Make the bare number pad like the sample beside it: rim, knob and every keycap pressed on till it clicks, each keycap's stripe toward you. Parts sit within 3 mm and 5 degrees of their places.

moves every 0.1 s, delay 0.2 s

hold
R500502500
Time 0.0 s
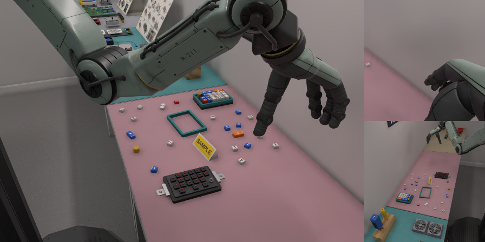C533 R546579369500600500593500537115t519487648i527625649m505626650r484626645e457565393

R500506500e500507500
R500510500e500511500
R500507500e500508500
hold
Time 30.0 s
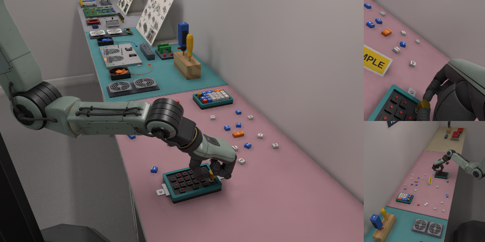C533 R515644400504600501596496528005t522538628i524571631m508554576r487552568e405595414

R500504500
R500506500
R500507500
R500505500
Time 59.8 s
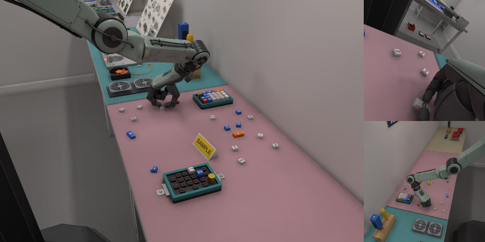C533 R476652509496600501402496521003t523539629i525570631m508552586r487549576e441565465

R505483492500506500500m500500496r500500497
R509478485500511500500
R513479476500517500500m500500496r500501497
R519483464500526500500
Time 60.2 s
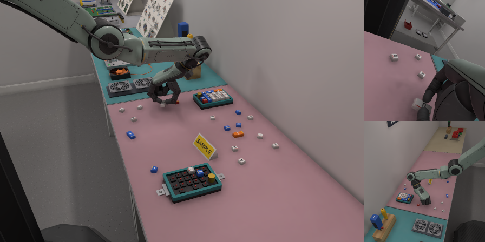C533 R478644506497600501405496529003t523539629i524570631m508552581r487549572e438571459

R523489453500534500500m500501497r500501497
R523496446500538501500
R522500443500539501500i501494498m500501498r500501498
R519501442500540500500
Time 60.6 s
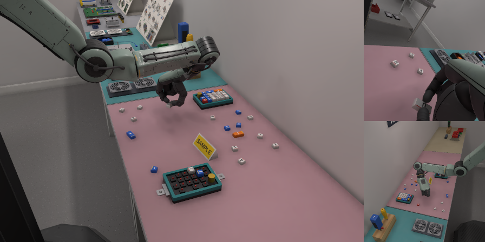C533 R487639486497600503429496570003t523539629i524570631m508553577r487550569e432581442

R516500442499540500500
R512500442499541500500i501494497m500501499r500501499
R509501441499541499500
R506501440499541499500
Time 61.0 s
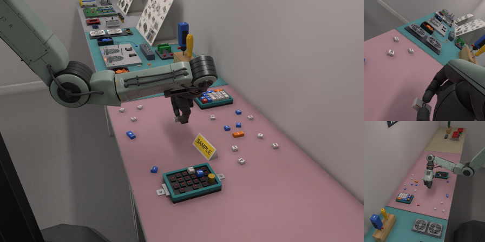C533 R494639461499600504484496599004t523539629i524570631m508553576r487551568e420590426

R503500440499542500500
R500501440499542500500
R497501440499542499500
R493501441499542499500
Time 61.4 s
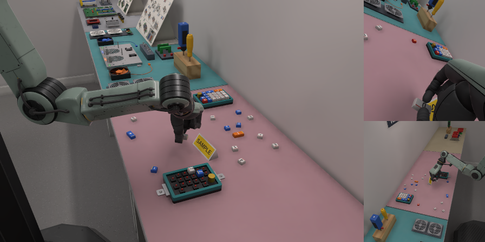C533 R496639434501600504546496589004t523539629i524570631m508554575r487551567e402596419

R490503445499540500500
R489507452499535500500
R491510462498528500500
R493510474498520500500
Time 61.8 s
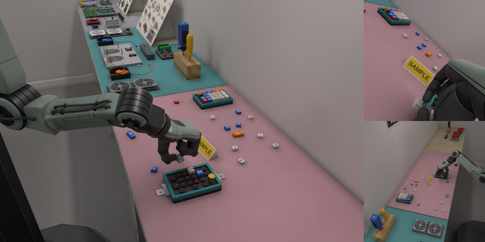C533 R491640410503600503588496547004t523539629i524570631m508554575r487551567e387599420

R495508485498512500500
R498504493
hold
hold
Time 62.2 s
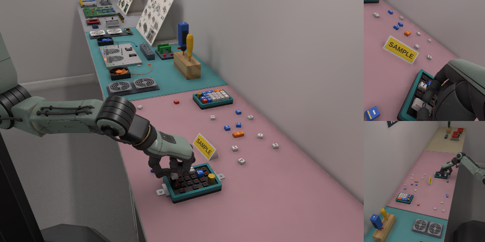C533 R489643402504600501596496528004t523539629i524570631m508554575r487551567e382600422

hold
R501503500500499500500
R500506500500497500500
R500506500
R500506500
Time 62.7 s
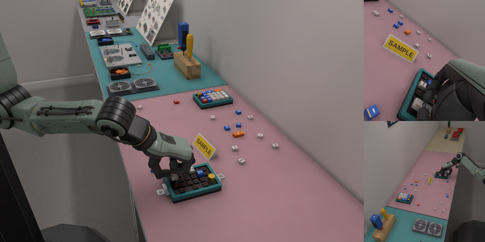C533 R489644402503600501596496529004t523539629i524570631m508554575r487551567e382600422

R500504500
hold
hold
R500501500t500503499i501497499
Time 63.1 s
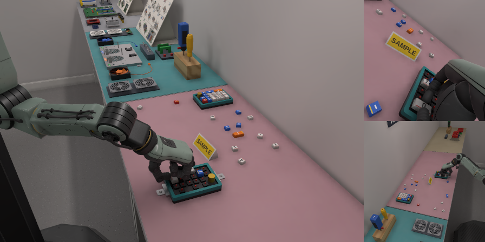C533 R489646402504600501595496531004t522539629i524570631m508554575r487551567e382600422

Rt500501500i500499500
Rt500499500i500501500
hold
R500500500t500498500i500502500
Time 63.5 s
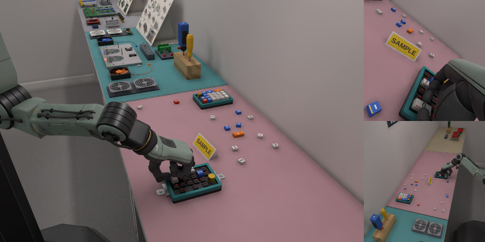C533 R489646402503600501595496531004t522539629i524570631m508554575r487551567e382600422

R500498500t500498500i500502500
R500495500501500499500t500495500i499505500m500500501r500500501
R500492500501500498500t500492500i499509499m500499506r500498506
R500491500501500497500t500490500i498512499m500499507
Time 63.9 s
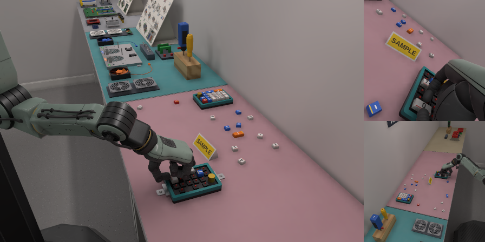C533 R489645402504600502595496531008t522536629i524573631m508554575r487551567e382600422

R501492501501500496500t500489500i499512499m500500507r500499506
R502495501501500497500t498489505i498511502m500500507r500499507
R501497501501500498500t497492508i498509505m500500506
R501498501t498496505m500499505r500499504
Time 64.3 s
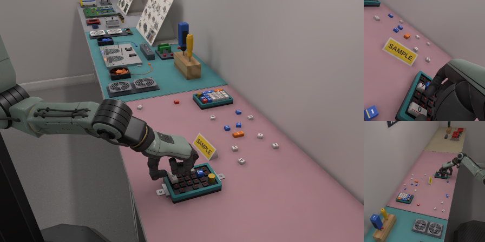C533 R490642402509600503595491531028t522523630i522587631m508553584r487549575e380600422

Rt499499501r500500502
Rm500500502
hold
R501500501t501500499
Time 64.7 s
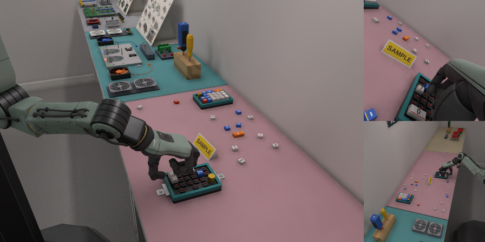C533 R490642402510599503595490531034t520519634i521593635m508552589r487549579e380600422

R507500504
R513500507
R513501506
R508503504
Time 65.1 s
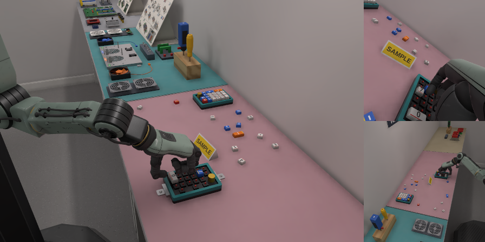C533 R493642404510599503595490531034t521520633i521593635m508553590r487549580e382600421

R503504502
R501506501
R500511500
R500516500t500500501
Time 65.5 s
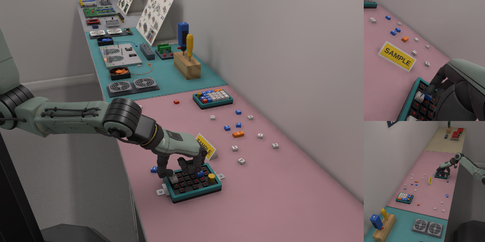C533 R495643405510599503595490531034t521520633i521593635m508553590r487549580e384599421

R501516500
Rt500498504
hold
Rt499497505
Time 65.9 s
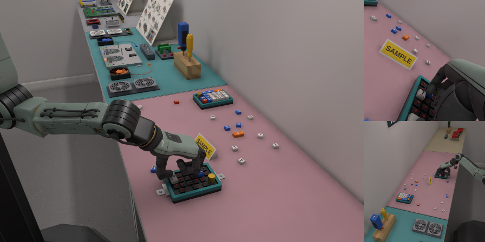C533 R495644405509600502595491530032t521522631i521593635m508553590r487549580e384599421

R502512501t500501499i500498497
R501502501t501505498i501495495
R503492502t501509498i502492496
R511485507t501511499i501490498
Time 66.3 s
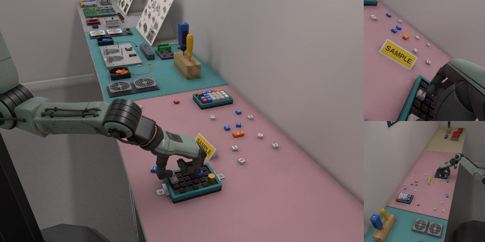C533 R495644405508600503595491530030t521522630i521591632m508553590r487549580e384600421

R517486514500501499500t500501500i500500499
R526493522500503501500t500499499i500499499m500500498r500500498
R535498528500504502500t500494499i500498500m500499500r500499500
R541500532499504501500t500500499
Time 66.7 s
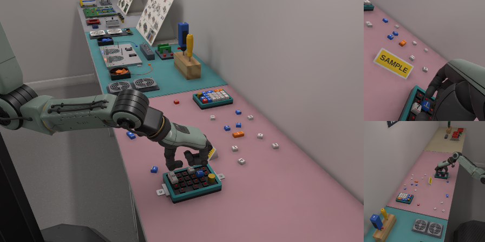C533 R503639411508600503595491528022t522528629i522585630m508553589r487549579e389599420

R543501533499504501500t500504500i500496500m500500501r500500501
R543504534500504501500t500504500i500497500
R542508534500504501500t500504500
R538511530500504501500t500503500
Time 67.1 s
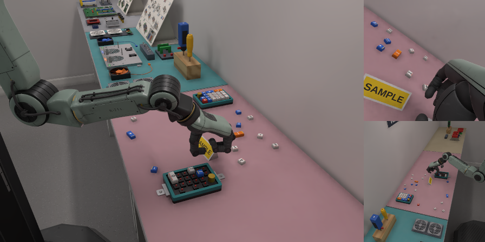C533 R522640425505600501597494522018t522530629i523581630m508552590r487548580e405595421

R533512526500503501500t501500500i500498500
R524511518500502500500t500499500i500500501
R515508511t500499500i500499500
R506504506500501499500t500502500i500501500
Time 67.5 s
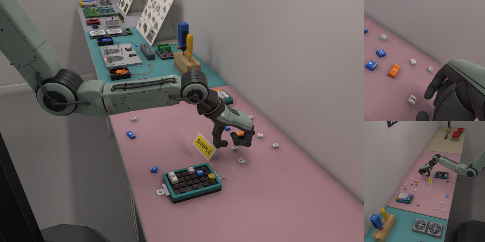C533 R536645436503600501598497518015t522531628i523579631m508553590r487548580e419590425

hold
R500500499
hold
hold
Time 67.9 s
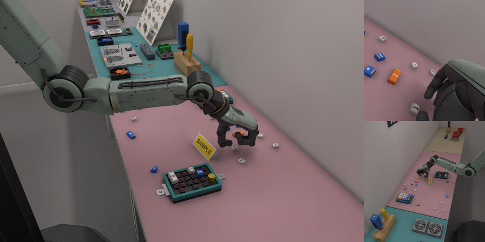C533 R538646438504600501598496517014t522533628i523580631m508553590r487548580e421589425

hold
R499503502t500503500i500496500
R499507504t500505500i501495500
R499511504
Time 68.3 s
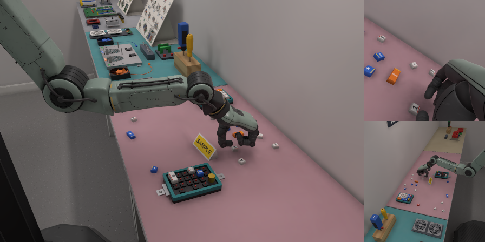C533 R538647438504600501598496517013t522533628i523579631m508553590r487548580e421589425

R500511503500501500500t500499500i500499500
R500508502t500500499i500498499m500500499r500500499
R500504501t500498500i500499500m499500500r500500501
Rt500502500r500500501
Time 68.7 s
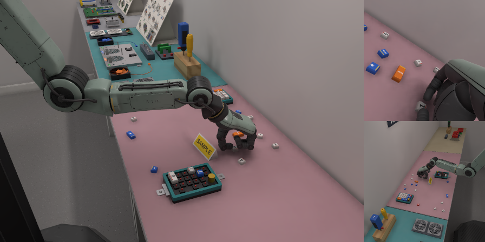C533 R538651439503600501599497516009t522536628i524575631m508553589r487548579e421589426

R500500500t500501500i500498500r499500500
Rt500501500i500501500r500500499
Rt500501500i500501500m501500500
Ri500498500
Rt500504500i500495500
Rr500500501
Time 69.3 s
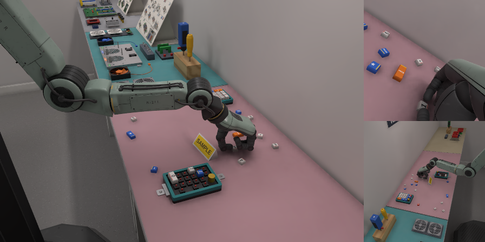C533 R538652439504600501599496516007t522537628i524575631m508553589r487548579e421589426

Rt500504500i501495500
Rt500499500i500499499
Rt500501499i500497498m500500499r500500499
Rt501504498i501495497m500499496r500500496
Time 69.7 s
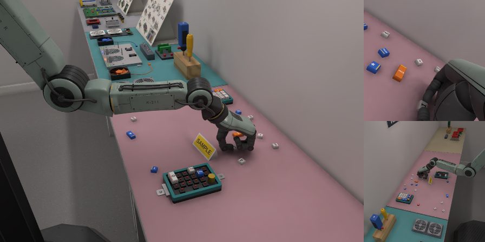C533 R538651439504600501599496516003t522540629i524571631m508552589r487548580e421589426

Rt501505497
R500499500t501506497i501494497m500500496r500500496
R500495500m500500496r500500497
R499489499500501500500m500500496r500500497
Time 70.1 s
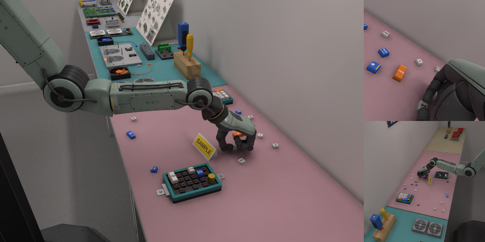C533 R538652439503600501599496516003t523539628i524570631m508552586r487548576e421589426

R491480493500508500500m500500496r500500497
R481474486500517500500m500500496r500501497
R471478480500525500500
R466485475500530501500m500500497r500501497
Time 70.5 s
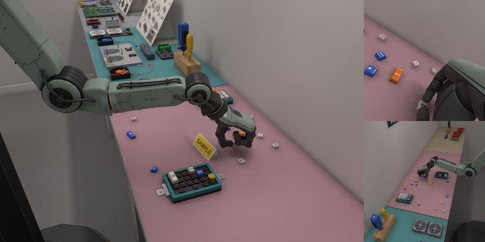C533 R535645437504600501600496508003t523539628i524570631m508552581r487548573e415592426

R463493472499534501500
R462498471499536501500m500501498r500501497
R460501469499537501500
R458501467499539501500
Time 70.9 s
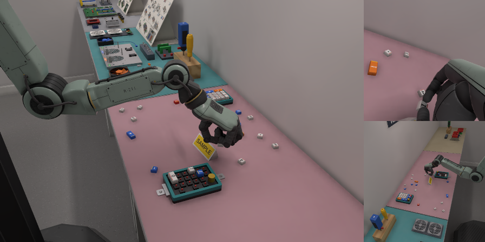C533 R520639426504600499592496461003t523539628i524570631m508552577r487550569e402596427

R457502467499540501500m500501499r500502499
R460506470499536501500
R467509475499530501500
R476510481499523501500
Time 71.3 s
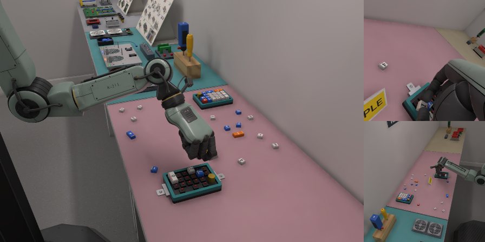C533 R501640412503600498556497417004t523539628i524570631m508553576r487551567e394598426

R485508488499515501500
R493504495
R498501499500502501500
hold
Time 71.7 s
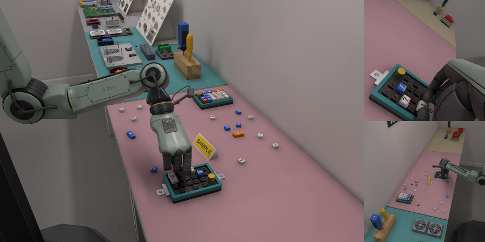C533 R492643405502600497529496404004t523539628i524570631m508554576r487552567e393598426

R500500500500500501500
R500501500
R500504500500499500500
R499506500
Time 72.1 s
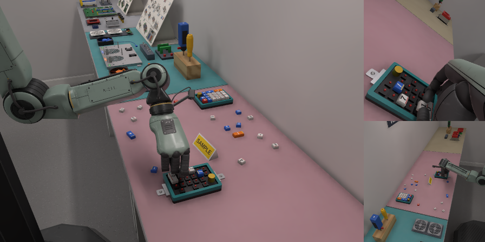C533 R491643405501600497528497404004t523539628i524570631m508554576r487552567e393598426

R499507500
R500506500
hold
R500501500
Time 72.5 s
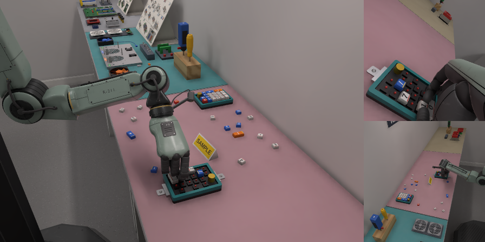C533 R491646405501600497529497404004t523539628i524570631m508554576r487552567e393598426

hold
hold
R500501500t500504499i501496499
Rt500501500i500499500
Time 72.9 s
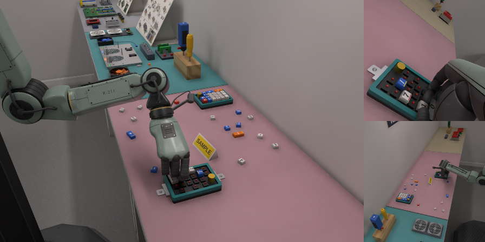C533 R491646405501600497529497404004t523539628i524570631m508554576r487552567e392598426

Rt500499500i500501500
hold
R500500500t500498500i500502500
R500498500500500499500t500498500
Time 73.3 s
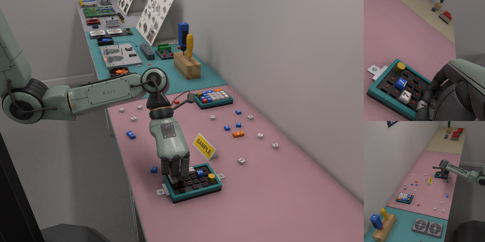C533 R491647405501600497529497404004t523539628i524571631m508554576r487552567e392598426

R500494500499500499500t500496500i499505500m500499502r500499502
R500492500498500499500t500493501i499508500m500499507r500498506
R500491500496500499500t500490501i499511500m500498509
R501492499496500500500t500489501i499512500m500499509r500499506
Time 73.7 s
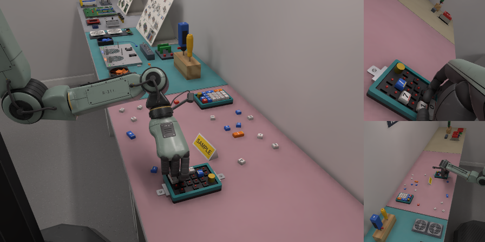C533 R491645405502600496529495404009t522536628i524574631m508553577r487552568e392598426

R501494499497500500500t498489504i498511501m500500507r500499506
R501496499498500500500t497492505i498509504r500499506
R501499499t498495504r500499504
Ri499503503r500499502
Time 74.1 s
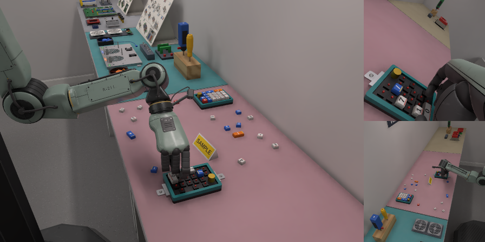C533 R492642405503600491529490405029t522523631i522589631m508552588r487549576e393598427

hold
R500499500
R501499499t501501500m500500501
R503500493
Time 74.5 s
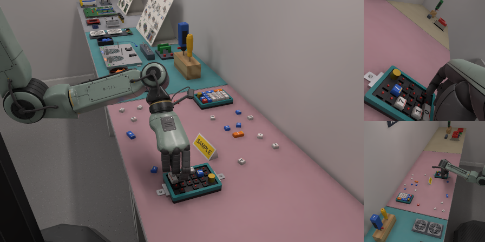C533 R492642405502600490529490405034t520519634i521593635m508552589r487548579e393598427

R506500487
R507501487
R505503491
R502505496
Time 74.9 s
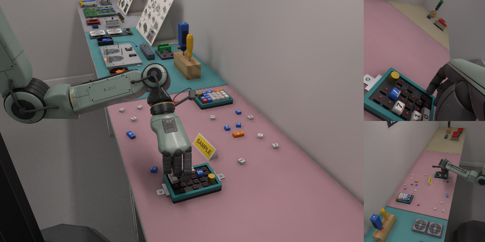C533 R494642401502600490529490405033t521520634i521593635m508552590r487548580e395598426

R500506499
R499511500t500499500
R499516500
R498516500499500500500
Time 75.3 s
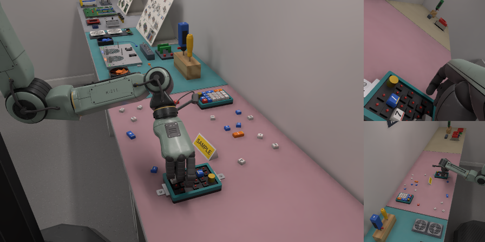C533 R495643399503600491529490405032t521522633i521593635m508552590r487548580e395598426

Rt501495504
hold
Rt501494505
R498510498t502499500i500498497
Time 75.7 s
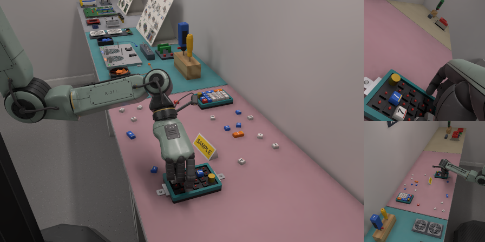C533 R495644400503600491529491405030t520523630i521593635m508552590r487548580e395598426

R498501499t502503499i501495495
R498490501t502507499i502492496
R496485510499497500500t501510499i502490498
R490487522500494500500t500501499i500500499
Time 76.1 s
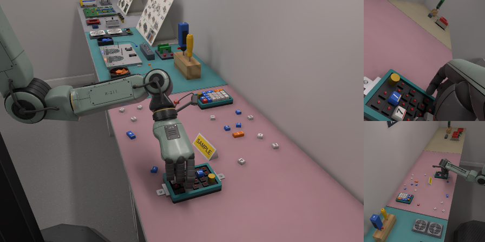C533 R494644399503600491529491405028t522524630i522589632m508552590r487548580e395598426

R484493536500492500500t500500499i500499499m500500498r500500498
R481498546500490500500t500494500i500497500m499500500r500500501
R479501551501488500500t500499500i500495500r500500501
R478501554502487501500t500504500i500495500m500500501r500500501
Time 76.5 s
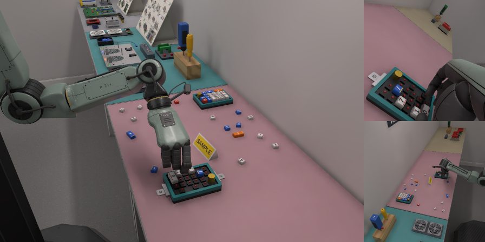C533 R489639412504600491538490408021t522528629i522585630m508552589r487548579e387599427

R477500555502487501500t500505500i500498500
R477500556502487501500t500505500
R477501556502487501500t500500499
R478500556502487501500t500501499i500497499m500500499r500500499
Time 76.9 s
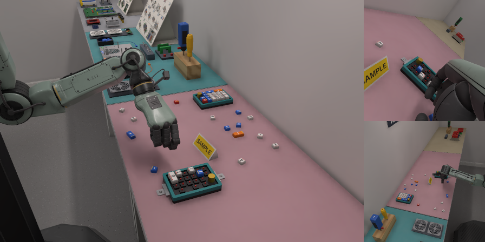C533 R480639436505600492555491417016t522530629i523580630m508552589r487548580e380600426

R478500556502487502500t500499500i500499500m499500500r499500500
R477500556502487502500r500500501
R477500556502487502500t500502500i500499500m500500499r500500499
R478501556502487502500t500502500i500501500m500500501r501500500
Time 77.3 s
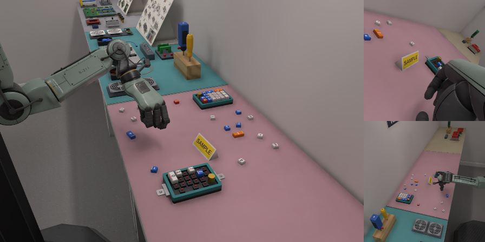C533 R470639461505600495571492430015t522531628i523578630m508552589r486548579e379600427

R478505556502486502500
R478509555502487502500m500500501r500500501
R480512550502488502500
R483512543501490501500
